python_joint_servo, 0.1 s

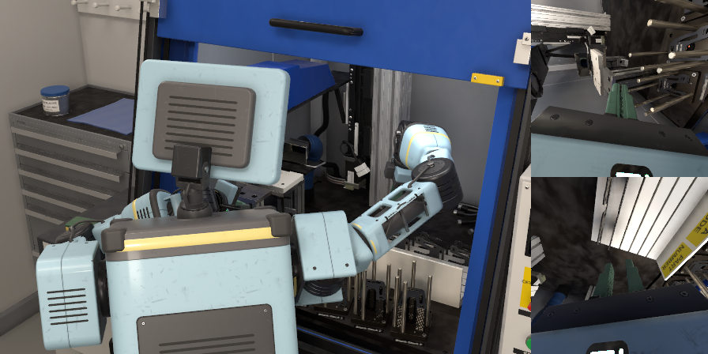R joints -28 117 44 67 -60 81 -84, 531 -549 172, 13 17 -98, -98 19 -10, 22. L joints 97 7 -69 117 28 -84 -42, 473 -127 225, 71 -53 -46, -23 44 -87, 2. Torso joints 446. Base. Camera -1259 38 1083, 91 -12 -41, -14 -99 -2
right.servo_j([-0.494, 2.050, 0.766, 1.164, -1.054, 1.414, -1.464])
right.gripper.move(0.022)
left.servo_j([1.685, 0.122, -1.211, 2.043, 0.482, -1.463, -0.741])
left.gripper.move(0.002)
torso.move(0.446)
base.move(0.000, 0.000, 0.000)

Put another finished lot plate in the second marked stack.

right.servo_j([-0.458, 2.058, 0.659, 1.115, -1.166, 1.450, -1.325])
left.servo_j([1.708, 0.154, -1.245, 2.056, 0.505, -1.462, -0.817])
left.gripper.move(0.000)
